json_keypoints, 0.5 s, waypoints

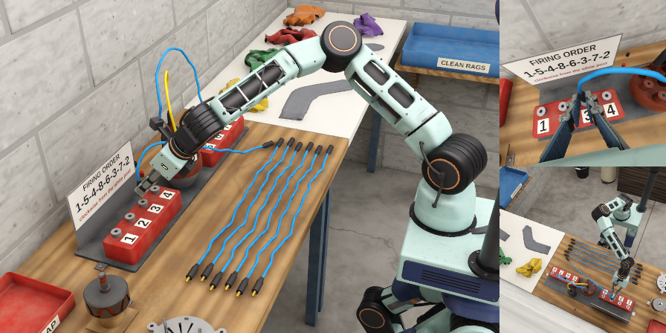R 715 179 123, 64 -3 -77, 0 -100 4, 14. Base. Camera 52 1094 924, 32 -76 -56, -93 -38 -2
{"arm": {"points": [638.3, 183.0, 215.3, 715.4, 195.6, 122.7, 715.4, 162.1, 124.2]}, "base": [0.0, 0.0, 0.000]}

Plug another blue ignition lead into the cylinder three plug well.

{"arm": {"points": [638.1, 180.0, 205.1, 715.2, 188.1, 113.0, 715.3, 168.1, 113.5]}}
